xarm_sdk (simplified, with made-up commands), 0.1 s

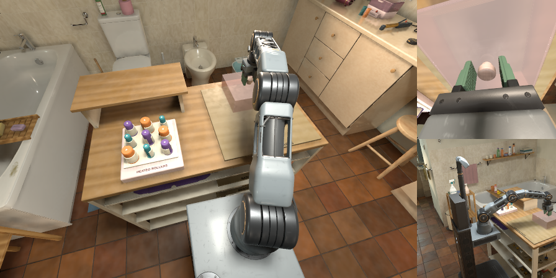R 659 -184 105, 10 1 -99, 4 -100 -1, 45. Base. Camera 11 152 620, 56 -12 -82, -20 -98 0
arm.set_servo_cartesian([659.2, -183.5, 104.8, -179.6, -5.9, 2.1])
arm.set_gripper_position(409)
base.move(0.0, 0.0, 0.0)

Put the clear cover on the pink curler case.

arm.set_servo_cartesian([659.2, -183.6, 105.0, -179.6, -5.9, 2.1])
arm.set_gripper_position(70)
base.move(0.1, 0.0, 0.0)
